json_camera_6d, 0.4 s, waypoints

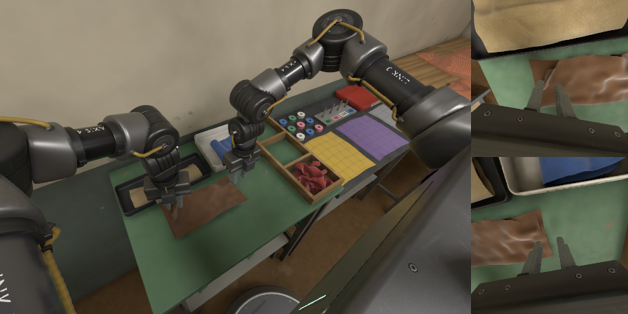R 11 67 700, -8 70 71, 81 -37 45, 28. L -181 140 625, -5 68 73, 97 -13 18, 23. Base. Camera 615, 5 -67 -74
{"right": {"position": [0.011, 0.067, 0.700], "rotation": [-0.578, -0.616, 0.535, 0.812, -0.370, 0.452], "gripper": 0.028}, "left": {"position": [-0.181, 0.140, 0.625], "rotation": [-0.222, -0.723, 0.654, 0.974, -0.132, 0.185], "gripper": 0.023}, "base": [0.000, 0.000, 0.000]}

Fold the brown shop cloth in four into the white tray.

{"right": {"position": [0.012, 0.067, 0.701], "rotation": [-0.578, -0.615, 0.536, 0.812, -0.370, 0.452], "gripper": 0.028}, "left": {"position": [-0.178, 0.148, 0.645], "rotation": [-0.037, -0.735, 0.677, 0.998, 0.011, 0.067], "gripper": 0.018}, "base": [0.000, 0.000, 0.000]}
